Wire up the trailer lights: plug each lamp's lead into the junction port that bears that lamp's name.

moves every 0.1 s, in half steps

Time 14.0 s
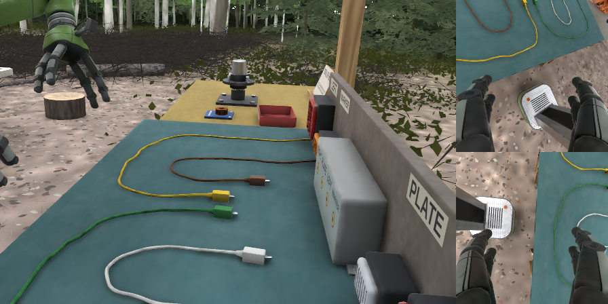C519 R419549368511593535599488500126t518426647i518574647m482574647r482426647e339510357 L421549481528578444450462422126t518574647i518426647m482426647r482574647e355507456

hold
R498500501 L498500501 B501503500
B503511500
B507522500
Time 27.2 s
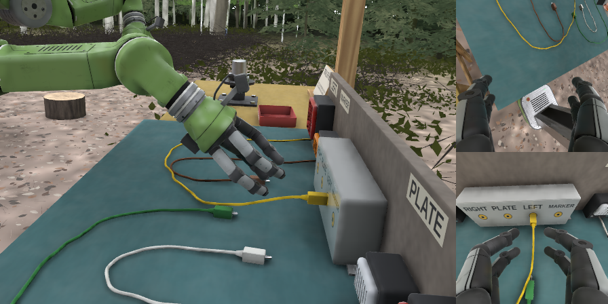C519 R516562410578562492490500401039t518472647i518528647m482529647r482471647e392520418 L447549544528578444450462422126t518574647i518426647m482426647r482574647e382507519

R402506520501508502500m500499500r500501500
R402512520501508502500
R408520519501508502500
R420524517501508502500
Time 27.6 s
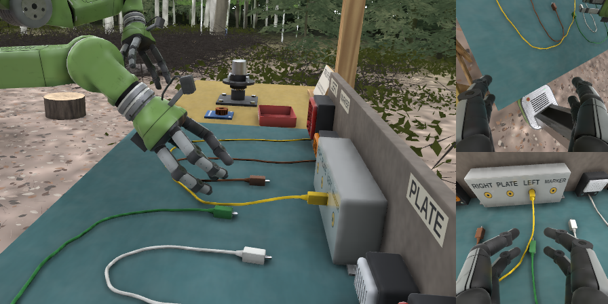C519 R496565414576564488484500401039t518472647i518528647m482528647r482472647e373522419 L447549544527578444450462422126t518574647i518426647m482426647r482574647e382507519

R439524512501508502500
R457520509501506502500
R476512504500504500500
hold
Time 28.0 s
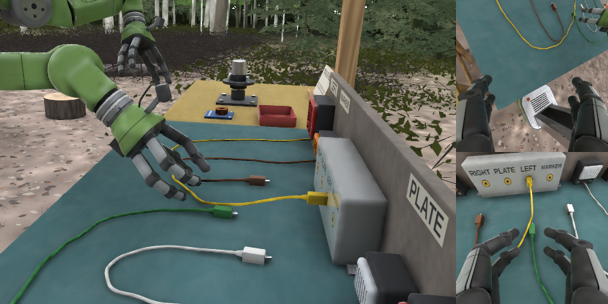C519 R488568415575564485480500402039t518472647i518528647m482528647r482472647e364522419 L447549544528578444450462422126t518574647i518426647m482426647r482574647e382507519

hold
hold
R509508494t500504500i500497500m500496500r500503500
R517514487499500498500t500506500i500495500m500494500r500505500
R521520486499502496500i500495500r500505500
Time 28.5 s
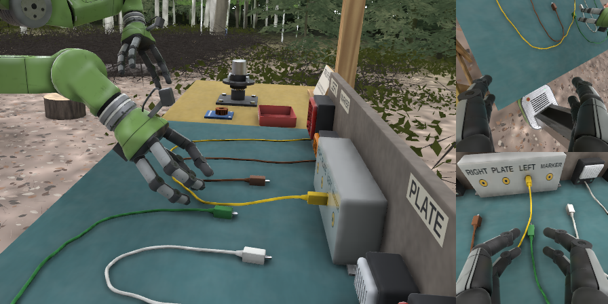C519 R490570414576564485480500402034t518475647i518526647m482525647r482474647e366522419 L447549544528578444450462422126t518574647i518426647m482426647r482574647e382507519

R519522487t500506500i500495500m500494500r500505500
R516522491t500506500i500495500m500494500r500505500
R514520496499500498500t500506500i500495500m500494500r500505500
R513516501t500506500i500495500m500494500r500505500
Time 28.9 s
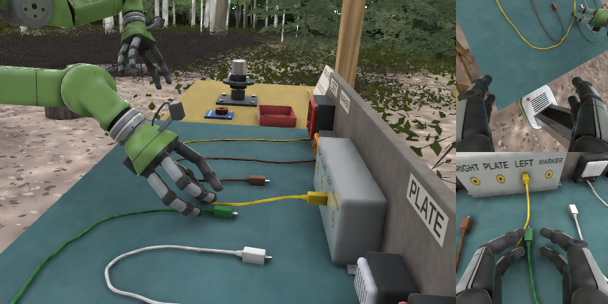C519 R494575412576562484479500402021t518483647i518520647m482519647r482479647e370524419 L447549544528578444450462422126t518574647i518426647m482426647r482574647e382507519

R513512503t500506500i500495500m500494500r500505500
R511506503t500506500i500495500m500494500r500505500
R509504504t500506500i500495500m500494500r500505500
R505504505t500506500i500494500m500494500r500505500
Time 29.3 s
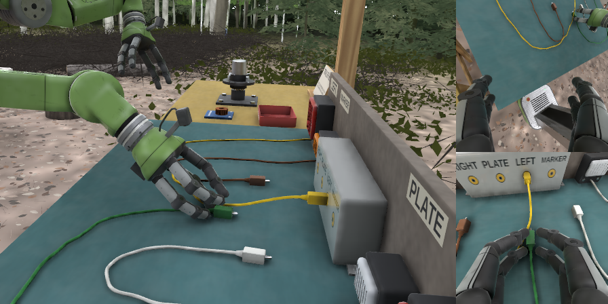C519 R497577413577562484479500402009t518490647i518514647m482513647r482485647e373524419 L447549544528578444450462422126t518574647i518426647m482426647r482574647e382507519

Rt500506500i500494500m500494500r500505500
Rt500506500i500494500m500494500r500505500
Rt500506500i500494500m500493499r500505500
Ri500494500m500497499r500501500
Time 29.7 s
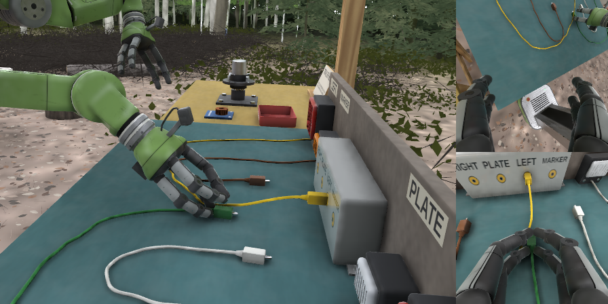C519 R497577413577562484479500402000t518496648i518509648m482510648r482489647e374524419 L447549544528578444450462422126t518574647i518426647m482426647r482574647e382507519

Rt500504499i500493499
Ri500491498
Rt500508496i500490495m500490496r500509497
Rt500521488i500472483m500472485r500527486
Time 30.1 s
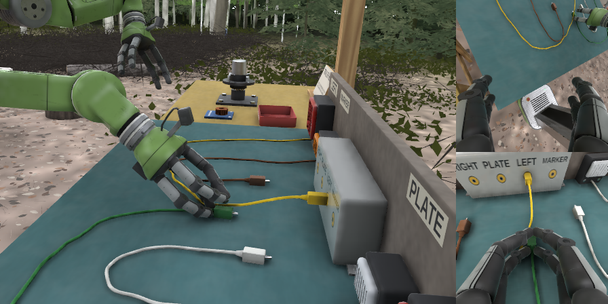C519 R498577413577562484479500402000t518497648i518508648m482509647r482490647e374524419 L447549544528578444450462422126t518574647i518426647m482426647r482574647e382507519

Rt500534476i500455464m500455467r500543468
Rt500541465i500447447m500447449r500551451
Rr500551451
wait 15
R487498497
R475486492
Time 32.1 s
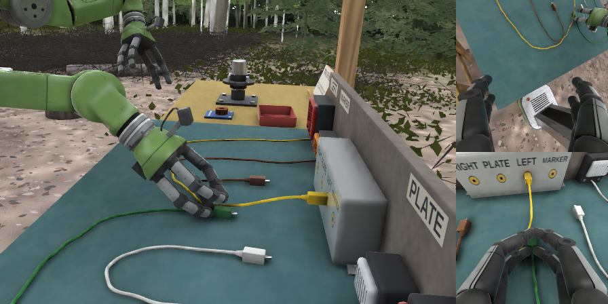C519 R497577413577562484479500402000t518499646i518508647m482509647r482491647e373524419 L447549544528578444450462422126t518574647i518426647m482426647r482574647e382507519

R475462492
R485440498500498500500
R509438518500496500500
R535448538500494500500
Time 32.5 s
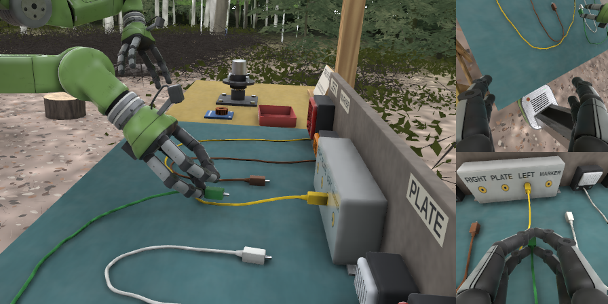C519 R494567414577562485481500402000t518499646i518508647m482509647r482491647e370522419 L447549544528578444450462422126t518574647i518426647m482426647r482574647e382507519

R554466554500494500500
R564484560500494500500
R566492561500494500500
R564494561502492499500
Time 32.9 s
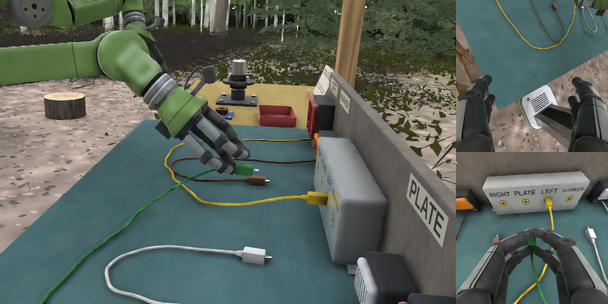C519 R508562426577562488485499401000t518499646i518508647m482509647r482491647e383521421 L448549544528578444450462422126t518574647i518426647m482426647r482574647e382507519

R564496561502492499500
R563498558500494500500
R562506547500494500500
R559514536
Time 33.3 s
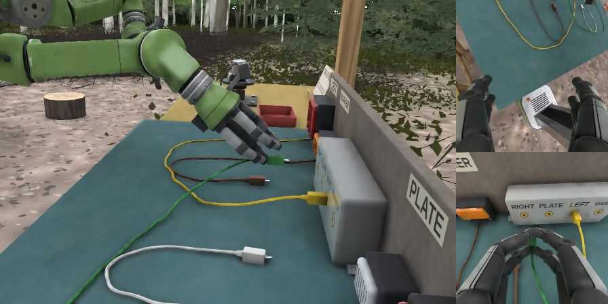C519 R522562439578562492490499401000t518499646i518508647m482509647r482491647e398519426 L447549544528578444450462422126t518574647i518426647m482426647r482574647e382507519

R546520519502496499500
R531520506
R514512498
hold
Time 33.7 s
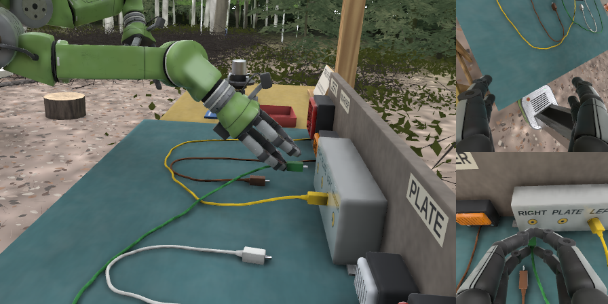C519 R530566442578562493491500400000t518499646i518508647m482509647r482491647e406517428 L448549544527578444450462422126t518574647i518426647m482426647r482574647e382507519

hold
R498498499
hold
hold
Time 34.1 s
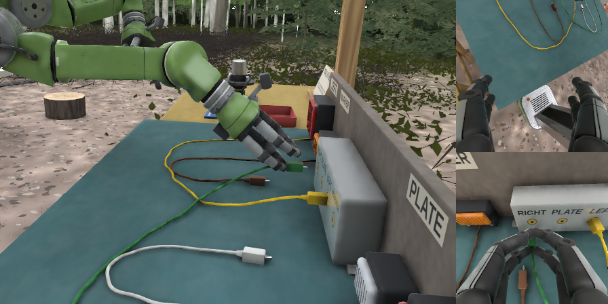C519 R530566442578562494492500400000t518499646i518508647m482509647r482491647e406517428 L447549544528578444450462422126t518574647i518426647m482426647r482574647e382507519

hold
hold
hold
hold
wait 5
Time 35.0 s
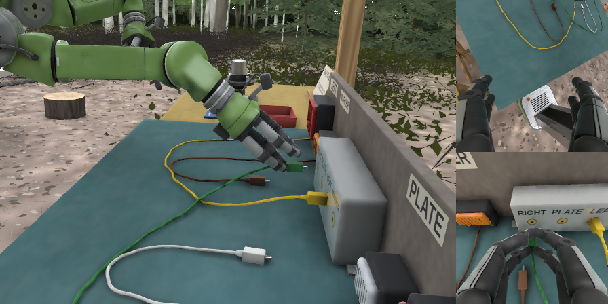C519 R530566442578562494492500400000t518499646i518508647m482509647r482491647e406517428 L447549544528578444450462422126t518574647i518426647m482426647r482574647e382507519

hold
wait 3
R507498496
R517498495499500498500
R520496497
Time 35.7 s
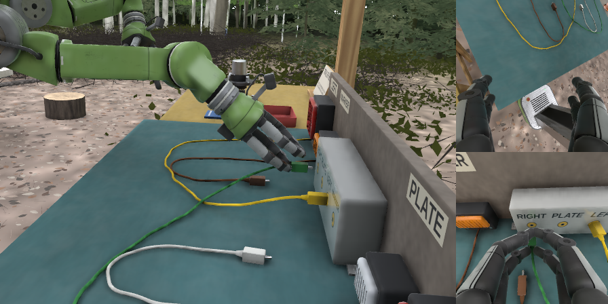C519 R532566441578562493492500400000t518499646i518508647m482509647r482491647e408516428 L447549544528578444450462422126t518574647i518426647m482426647r482574647e382507519

R514498496
R512498497
R512496499
R512496497
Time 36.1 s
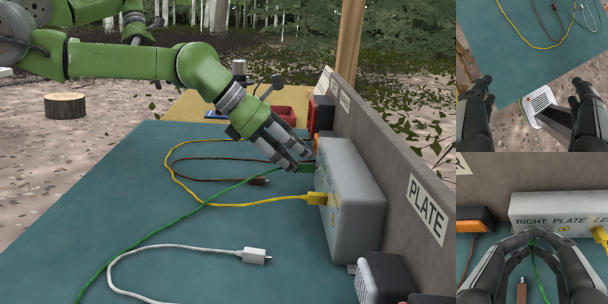C519 R535566441578562493491500400000t518499646i518508647m482509647r482491647e411515428 L447549544528578444450462422126t518574647i518426647m482426647r482574647e382507519

R516496498
R522494498
R526494497
R522494496
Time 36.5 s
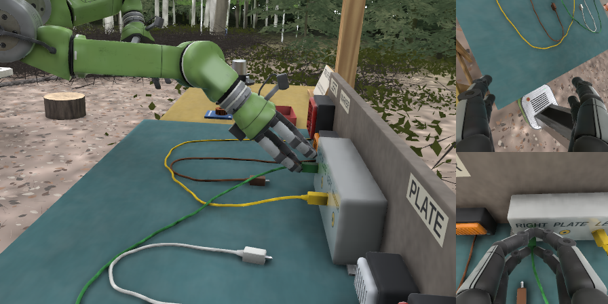C519 R537566441577563493491500400000t518499646i518508647m482509647r482490647e415514429 L447549544528578444450462422126t518574647i518426647m482426647r482574647e382507519

Rr500552451
hold
hold
hold
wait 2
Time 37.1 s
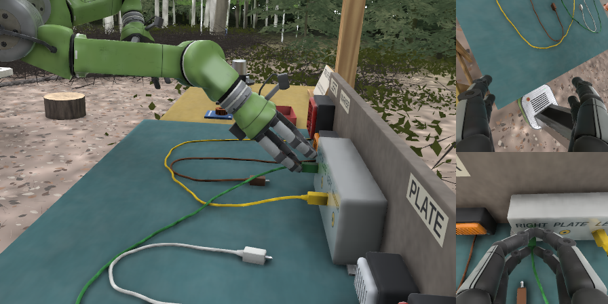C519 R537566441577563493492500400000t518499646i518508647m482509647r482490647e415513429 L447549544528578444450462422126t518574647i518426647m482426647r482574647e382507519

hold
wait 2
R508496498
R498498499
R496500499
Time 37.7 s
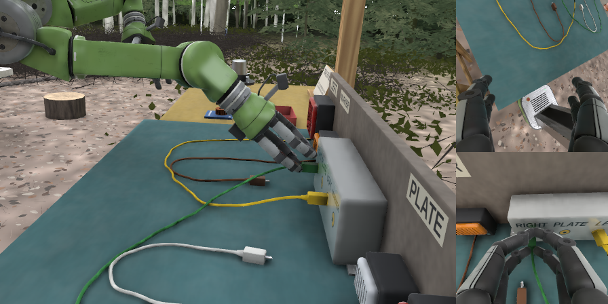C519 R537566441578562493491500400000t518499646i518508647m482509647r482490647e414514428 L448549544527578444450462422126t518574647i518426647m482426647r482574647e382507519

hold
hold
hold
hold
hold
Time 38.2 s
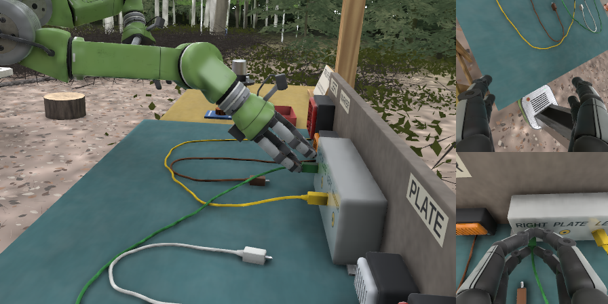C519 R537566441578562493491500400000t518499646i518508647m482509647r482491647e413514428 L448549544528578444450462422126t518574647i518426647m482426647r482574647e382507519

hold
hold
R496498499
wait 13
R498500499t500538467i500447448r500551451
R499500498t500527478i500457464m500457465r500542466
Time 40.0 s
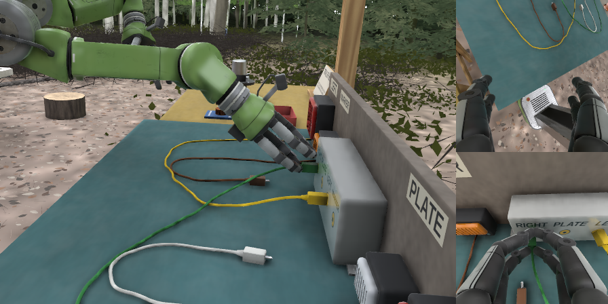C519 R537566441579562493492500400000t518499646i518508647m482509647r482491647e413514428 L447549544528578444450462422126t518574647i518426647m482426647r482574647e382507519

Rt500500494i500487489m500486489r500514490
R496498499t500477500i500515499m500514499r500486499
R484492500t500475501i500521500m500520499r500481500
R468482503i500522503m500523501r500478501
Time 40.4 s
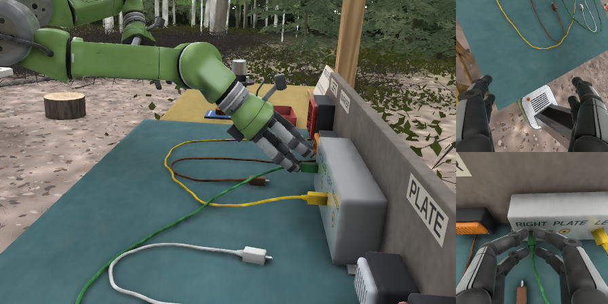C519 R536566441578562493492500400016t518482645i518515645m482516645r482483645e412515428 L448549544527578444450462422126t518574647i518426647m482426647r482574647e382507519

R448476506m500514501r500487501
R433478512m500504500r500496500
R418490518i500502500m500499500
R409502524500498500500
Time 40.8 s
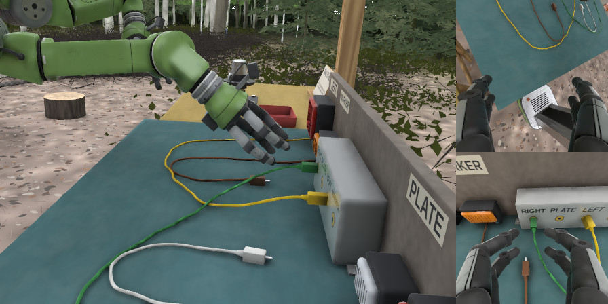C519 R522562443578562494492500400039t518472646i518528647m482529646r482471646e399519427 L447549544528578444450462422126t518574647i518426647m482426647r482574647e382507519

R413516523
R427524522
R446528516
R463526510
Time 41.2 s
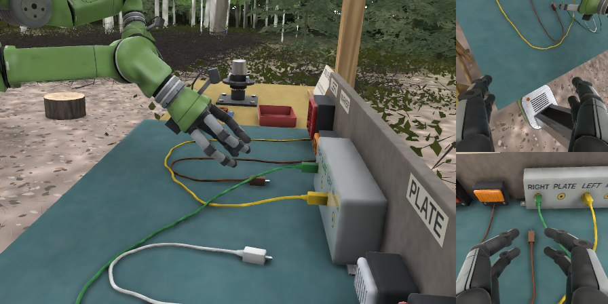C519 R506567448578562494493500400040t518472646i518528647m482528646r482471646e385522425 L447549544527578444450462422126t518574647i518426647m482426647r482574647e382507519

R481514505
hold
R498498501
R498500499
R499500498500498500500t500502500i500497500m500498500r500502500
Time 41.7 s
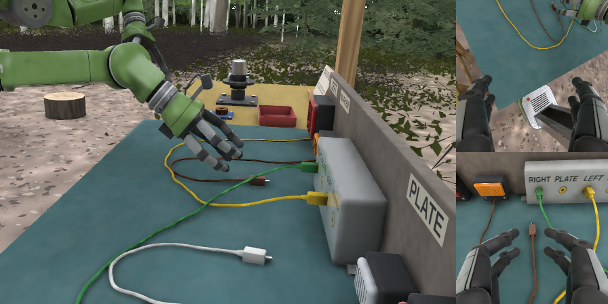C519 R504569449578562494492500400040t518472646i518528647m482528646r482471646e384523424 L448549544527578444450462422126t518574647i518426647m482426647r482574647e382507519

R512506497499498498500t500505500i500495500m500496500r500504500
R526514495499498496500i500495500r500504500
R532520496499498496500t500505500i500495500m500496500r500504500
R530524496t500505500i500495500m500496500r500504500
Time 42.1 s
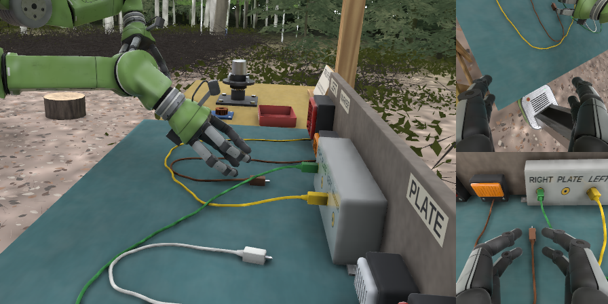C519 R509572448580560495494499400030t518477646i518523647m482525646r482475646e387523425 L447549544528578444450462422126t518574647i518426647m482426647r482574647e382507519

R522524498501498498500t500505500i500495500r500504500
R514520498t500505500i500495500m500496500r500504500
R508514498t500505500i500495500m500496500r500504500
R501510498t500505500i500495500r500504500
